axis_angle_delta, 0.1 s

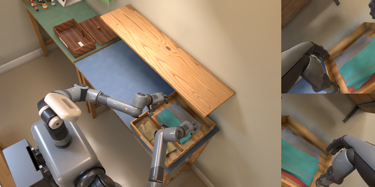R 656 -125 996, 23 2 -97, 97 9 23, 78, tips 17 -1 124, 28 94 125, 6 95 125, -17 94 122. L 637 90 995, 24 0 -97, -97 -1 -24, 77, tips 17 0 123, 28 -94 125, 6 -94 124, -17 -93 121. Base. Camera 42 -456 2259, 36 44 -82, 82 -57 5

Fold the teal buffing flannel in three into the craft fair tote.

right position: -2.0 -0.3 0.8; rotation: -0.01 0.85 0.53 0.9; gripper: 9.6; thumb: 0.0 -1.3 -0.2; index: 0.1 0.9 0.0; middle: 0.0 1.2 0.0; ring: -0.1 1.0 -0.1
left position: -2.0 0.2 0.7; rotation: -0.24 0.96 -0.11 0.8; gripper: 9.6; thumb: 0.0 1.3 -0.2; index: 0.1 -0.8 -0.1; middle: 0.0 -1.3 0.0; ring: -0.1 -1.3 0.0
base: 0.0 0.0 0.0
